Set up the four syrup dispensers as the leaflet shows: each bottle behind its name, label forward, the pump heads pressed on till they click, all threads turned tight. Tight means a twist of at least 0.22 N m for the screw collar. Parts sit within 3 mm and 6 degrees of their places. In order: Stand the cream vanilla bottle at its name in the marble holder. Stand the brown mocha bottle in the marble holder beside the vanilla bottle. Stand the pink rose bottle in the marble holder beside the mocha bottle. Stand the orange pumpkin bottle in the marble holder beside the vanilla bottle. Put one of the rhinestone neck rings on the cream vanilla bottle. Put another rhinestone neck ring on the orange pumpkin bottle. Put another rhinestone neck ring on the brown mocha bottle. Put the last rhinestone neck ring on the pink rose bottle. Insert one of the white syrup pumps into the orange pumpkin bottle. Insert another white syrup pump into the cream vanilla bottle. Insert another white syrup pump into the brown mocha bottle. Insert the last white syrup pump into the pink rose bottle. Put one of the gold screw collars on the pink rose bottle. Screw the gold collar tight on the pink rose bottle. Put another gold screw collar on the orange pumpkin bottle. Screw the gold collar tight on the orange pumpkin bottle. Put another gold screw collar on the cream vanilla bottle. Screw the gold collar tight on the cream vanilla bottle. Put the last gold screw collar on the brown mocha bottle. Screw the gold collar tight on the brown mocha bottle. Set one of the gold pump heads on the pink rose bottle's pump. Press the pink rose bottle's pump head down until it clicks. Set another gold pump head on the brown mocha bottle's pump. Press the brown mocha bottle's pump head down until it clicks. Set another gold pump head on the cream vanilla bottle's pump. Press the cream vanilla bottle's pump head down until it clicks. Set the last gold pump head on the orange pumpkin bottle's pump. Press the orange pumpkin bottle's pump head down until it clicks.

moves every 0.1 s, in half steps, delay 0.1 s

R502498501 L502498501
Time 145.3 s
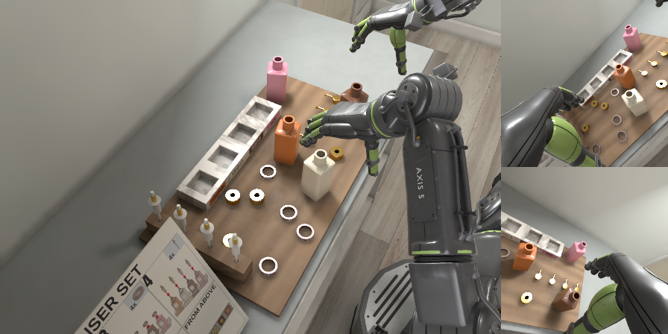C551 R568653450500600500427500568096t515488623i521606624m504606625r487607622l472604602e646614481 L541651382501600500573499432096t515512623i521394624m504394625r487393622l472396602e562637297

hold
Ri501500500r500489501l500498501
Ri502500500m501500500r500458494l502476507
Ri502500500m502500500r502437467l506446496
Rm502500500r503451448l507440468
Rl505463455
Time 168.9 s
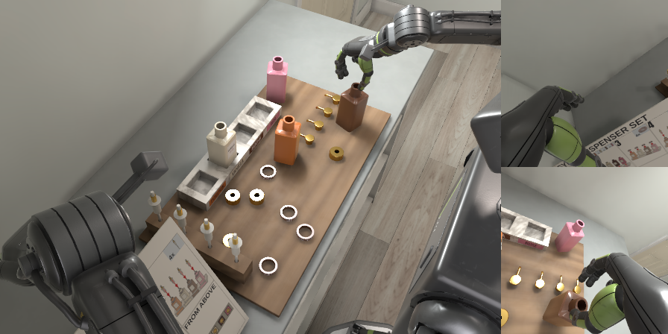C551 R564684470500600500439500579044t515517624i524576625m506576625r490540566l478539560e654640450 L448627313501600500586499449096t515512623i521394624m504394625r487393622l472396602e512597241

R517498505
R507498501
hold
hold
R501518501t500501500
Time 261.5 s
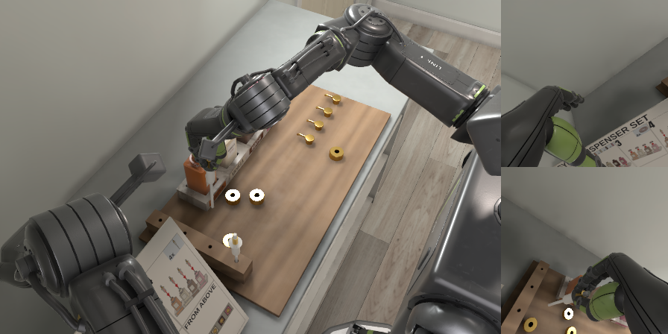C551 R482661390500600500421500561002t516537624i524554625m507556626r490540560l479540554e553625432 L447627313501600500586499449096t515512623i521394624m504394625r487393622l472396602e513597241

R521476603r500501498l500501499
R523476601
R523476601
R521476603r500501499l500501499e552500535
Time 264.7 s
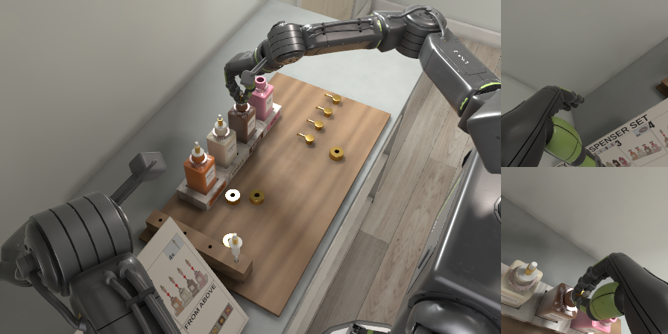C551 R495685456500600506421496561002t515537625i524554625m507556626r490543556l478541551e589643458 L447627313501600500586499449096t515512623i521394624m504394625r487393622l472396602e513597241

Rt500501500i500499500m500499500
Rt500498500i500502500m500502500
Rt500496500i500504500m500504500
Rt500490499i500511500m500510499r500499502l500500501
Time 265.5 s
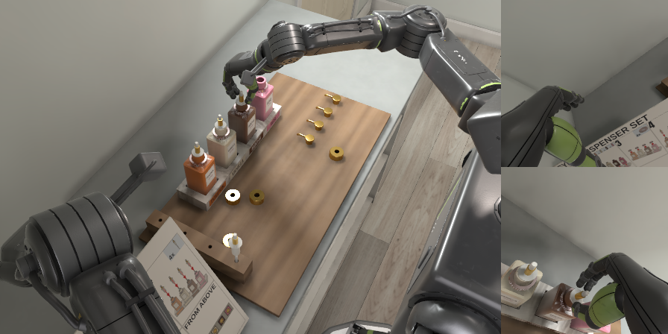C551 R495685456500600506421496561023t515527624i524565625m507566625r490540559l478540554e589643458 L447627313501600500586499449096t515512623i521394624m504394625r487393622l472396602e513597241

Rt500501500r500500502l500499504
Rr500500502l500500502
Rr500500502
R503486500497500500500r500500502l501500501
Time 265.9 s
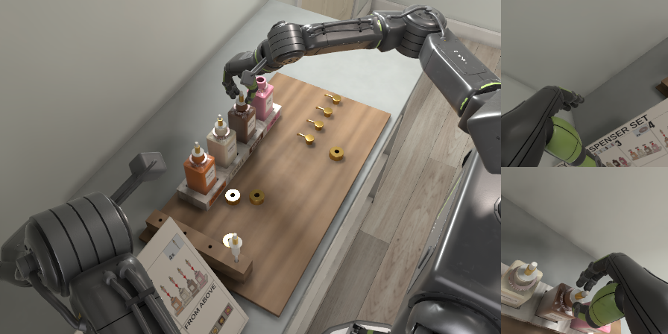C551 R495685456500600506421496561023t515528624i524565625m507566626r490540563l478539559e589643458 L447627313501600500586499449096t515512623i521394624m504394625r487393622l472396602e513597241

R503464500493500499500r500500502e499480499
R502454486492500500500t500496500i500505500m500504500
R502456458493500502500
R501470429
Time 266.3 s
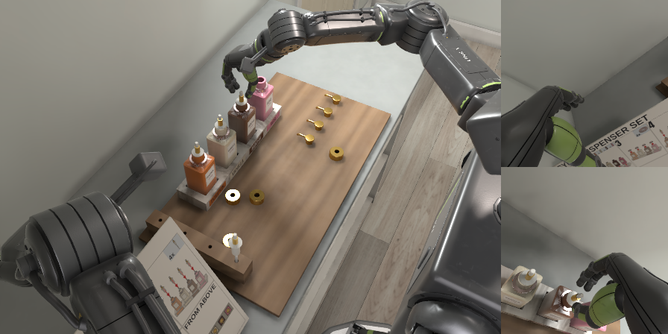C551 R495678453500600501421499561027t515526624i524568625m507568626r490540565l479539560e589640458 L447627313501600500586499449096t515512623i521394624m504394625r487393622l472396602e513597241

R499490408499500499500i500501500
R499502400t500499500
R500506398e453494480
R500506398e448492476
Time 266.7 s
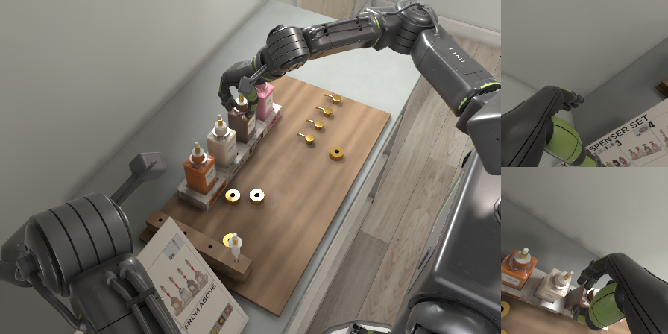C551 R494676433500600500421500561031t515524624i524570625m507570626r490540565l479539560e582638456 L447627313501600500586499449096t515512623i521394624m504394625r487393622l472396602e513597241

R500504398e448490473
R502504400
R503504398
R501502400
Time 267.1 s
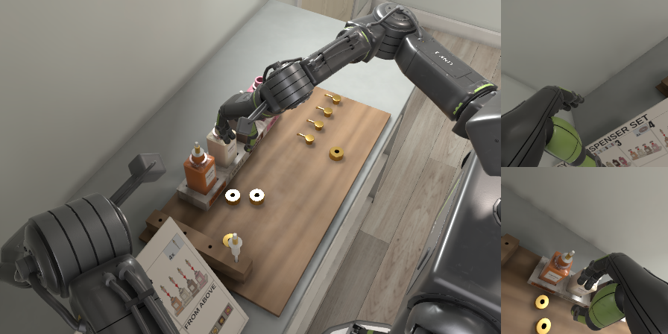C551 R494677413500600500421500561031t515524624i524570625m507570626r490540565l479539560e571637450 L447627313501600500586499449096t515512623i521394624m504394625r487393622l472396602e513597241

R500506401
R499506400
R501504400e439494439
R501504400e443476432
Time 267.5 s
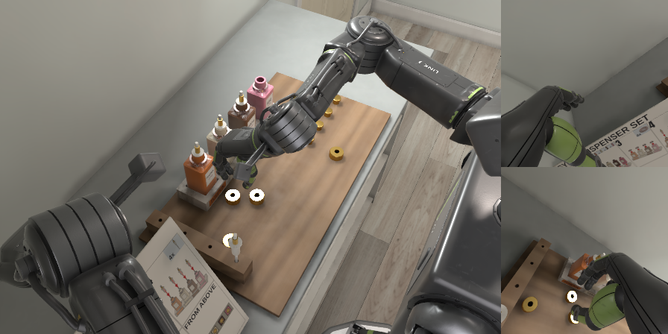C551 R493679387500600500421500561031t515524624i524570625m507570626r490540565l479539560e557637439 L447627313501600500586499449096t515512623i521394624m504394625r487393622l472396602e513597241

R502504402e447468425
R502504416e459480436
R503502439500500500500e470490450
R503500462e482484464
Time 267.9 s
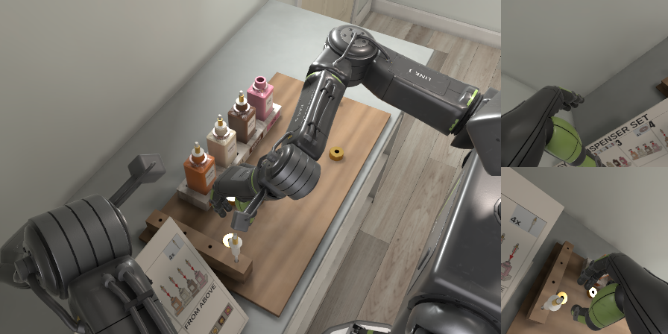C551 R493680367500600500421500561031t515524624i524570625m507570626r490540565l479539560e546632424 L447627312501600500586499449096t515512623i521394624m504394625r487393622l472396602e513597241

R502498477e492480479
R503498489e495484485
hold
hold
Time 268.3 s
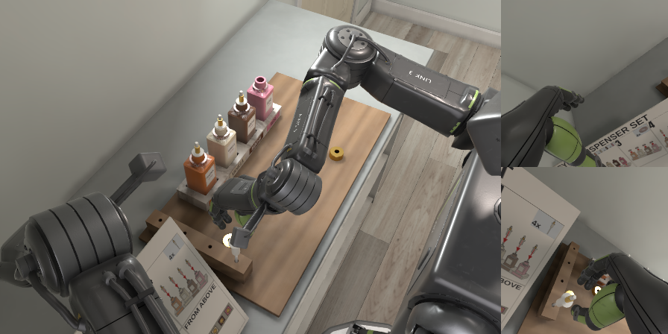C551 R493680363500600500421500561031t515524624i524570625m507570626r490540565l479539560e543628418 L447627313501600500586499449096t515512623i521394624m504394625r487393622l472396602e513597241

hold
R503516500t500505500i500495500m500494500
R501536499
R501542499t500501500i500499500m499498499
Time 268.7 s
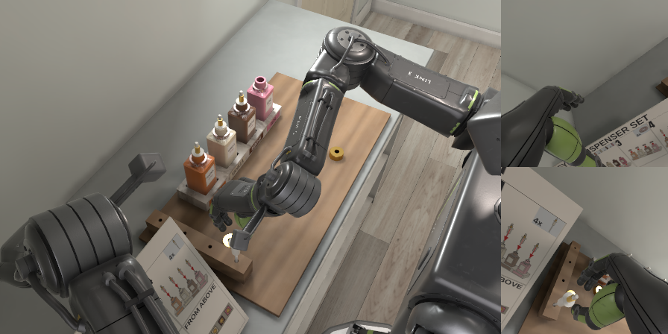C551 R493683362500600500421500561026t515526624i524567626m507567626r490540565l479539560e543629418 L447627313501600500586499449096t515512623i521394624m504394625r487393622l472396602e513597241

R501534499t501506499i499497499m499497498r500500499l500500499
R503520497t500504500i500495500m500494500r500500501l500500499
Rm500496500l500501500
Rt500503500i500496500m500496500l500500501
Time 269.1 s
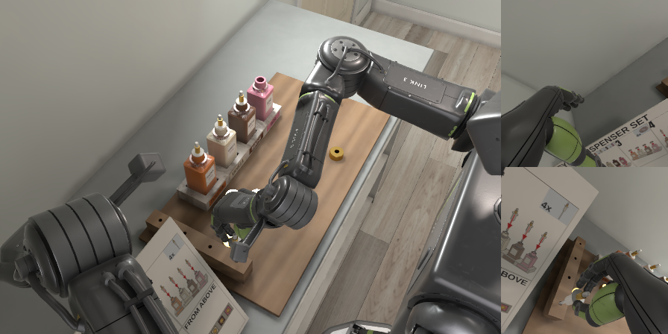C551 R492690362500600500421500561016t515531624i524563625m506561625r490540566l479539559e542633418 L447627313501600500586499449096t515512623i521394624m504394625r487393622l472396602e513597241

Rt500504500i500495500m500495500
Rt500504500i500495500
Rt500504500i500495500m500496500
Rt500504500i500494500m500495500
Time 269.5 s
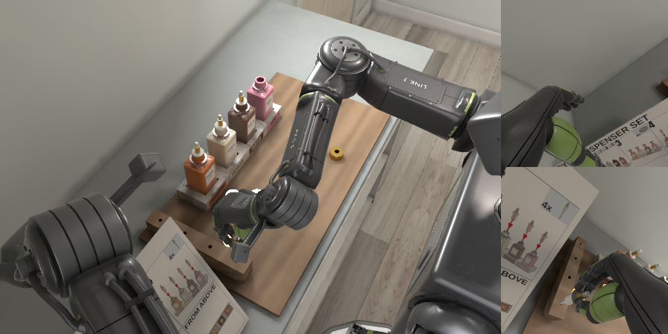C551 R492690362500600500421500561007t515535624i524557626m506557625r490540566l479539560e542633418 L447627313501600500586499449096t515512623i521394624m504394625r487393622l472396602e513597241

R503494503t500499500i500494500m500500499
R504476501t500502499i500499499m500499499
R503454500t500508497i499499498m500497498r500500498l500500498
R503438500t501510497m500496499r500500497l501500497
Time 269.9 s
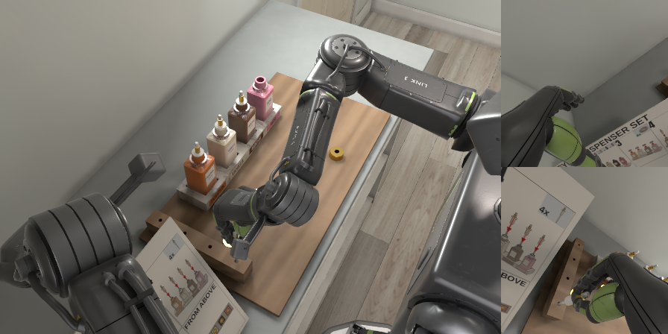C551 R492686362500600500421500561005t515535624i524553625m506556625r490540566l479539560e542632418 L447627313501600500586499449096t515512623i521394624m504394625r487393622l472396602e513597241

R503430508i499498499e510460501
R508442541t500507498r500500497l501501497e525466529
R512458577m499495498r500500497e541482561
R514468599l500500498e552490574
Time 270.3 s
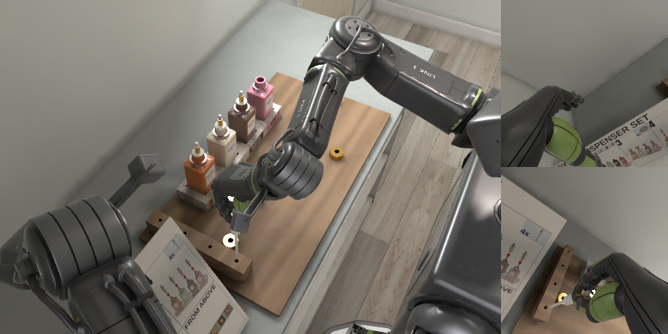C551 R493674368500600500421500561003t516537624i524554625m507556626r491540562l479540556e545625421 L447627312501600500586499449096t515512623i521394624m504394625r487393622l472396602e513597241

R516472603r500500497l500500498
R516472603
R515472600r500500497l500501498
R514472599
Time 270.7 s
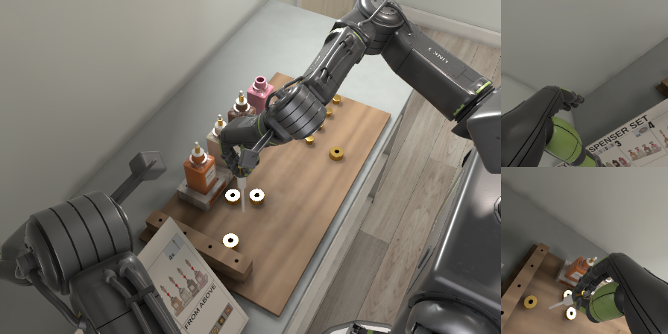C551 R496667391500600500421500561003t516537624i524554625m506555625r491540559l479540554e558624437 L447627313501600500586499449096t515512623i521394624m504394625r487393622l472396602e513597241

R514474599t499507498i499497499r499501498l500501498e566498549
R514474601
R514474604t499506498l500501499
R514472601t499507498r500502499
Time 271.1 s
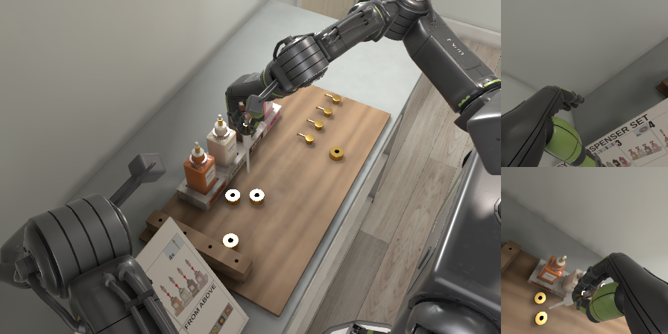C551 R498662413500600500421500561003t516537624i523554625m506555625r490541557l478541552e573624449 L447627312501600500586499449096t515512623i521394624m504394625r487393622l472396602e513597241

R514474601t499508497m500495497
R514474601t500509497m500494497
R514472601t500510497i500496499e551500518
R515472600
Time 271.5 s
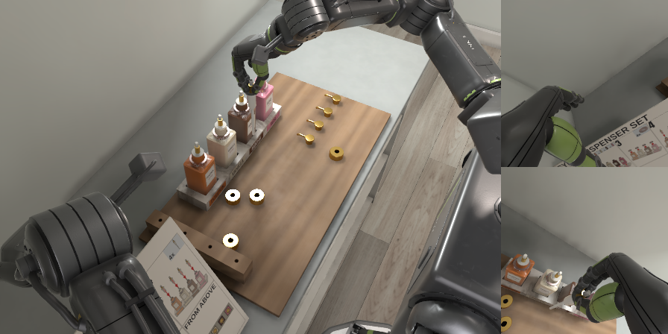C551 R501657436500600500421500561002t515537624i523554625m506555625r490542556l478542551e586626455 L447627313501600500586499449096t515512623i521394624m504394625r487393622l472396602e513597241

R515472600t499509497
R514474601i499497499
R514474601
R514474599
